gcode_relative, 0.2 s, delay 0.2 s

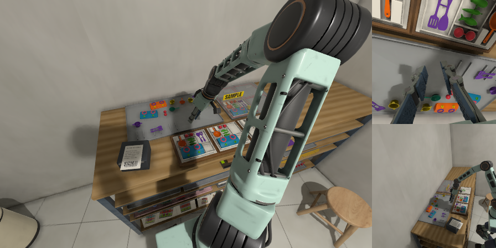R 531 -120 76, 29 22 -93, -52 85 4, 30. Base. Camera -3 108 603, 67 -23 -70, -33 -94 0

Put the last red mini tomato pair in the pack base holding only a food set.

G91 G1 X44.8 Y36.3 Z0.3 A-2.6 B3.4 C-3.9 S30.3
